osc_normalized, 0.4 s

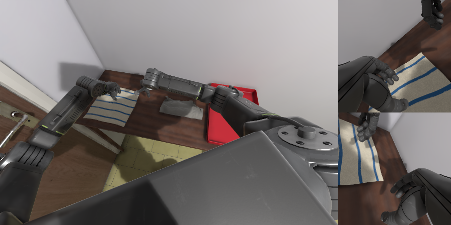R 578 -59 86, -1 0 -100, 99 16 -1, 37, tips 12 15 105, 18 64 105, 3 64 105, -10 65 102, -23 66 92. L 614 98 86, -1 0 -100, -90 44 1, 36, tips 13 -15 104, 17 -64 105, 4 -64 106, -10 -64 102, -24 -66 92. Base. Camera 117 -23 631, 47 -17 -87, -34 -94 0

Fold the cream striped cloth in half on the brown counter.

[-0.017, 0.456, -0.163, -0.005, -0.004, -0.538, 0.08, 0.000, 0.000, 0.000, 0.000, 0.000, 0.000, 0.000, 0.000, 0.000, 0.000, 0.000, 0.000, 0.000, 0.000, 0.000, 0.262, 0.473, -0.142, 0.005, 0.009, 0.032, 0.11, 0.000, 0.000, 0.000, 0.000, 0.000, 0.000, 0.000, 0.000, 0.000, 0.000, 0.000, 0.000, 0.000, 0.000, 0.000, 0.000, 0.000, 0.000]
